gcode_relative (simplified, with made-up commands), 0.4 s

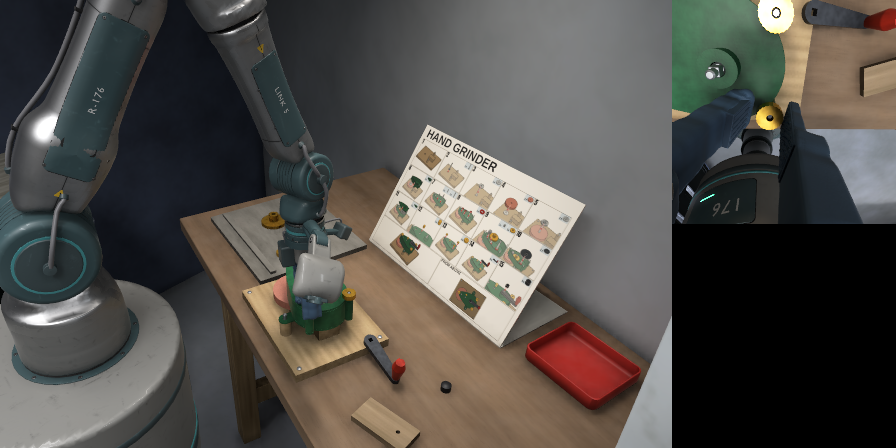R 346 -181 112, -7 -12 -99, -56 -82 14, 30. Base. Camera -213 -674 759, 66 52 -54, 62 -78 1

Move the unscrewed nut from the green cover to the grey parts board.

G91 G1 X-5.3 Y10.6 Z0.3 A0.3 B-0.3 C-50.3 S30.1
